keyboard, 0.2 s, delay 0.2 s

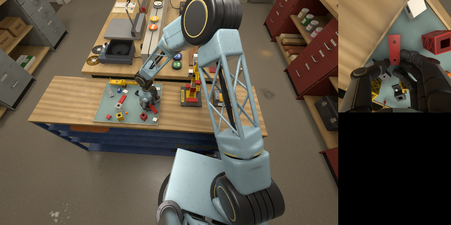R -130 849 541, 0 100 0, -85 0 -53, 23, tips 0 -23 175, 30 21 177, 0 23 178, -30 5 175. Base. Camera 1701, 0 87 49, 100 0 0

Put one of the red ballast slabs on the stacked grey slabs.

> d10 r21 s1 x15
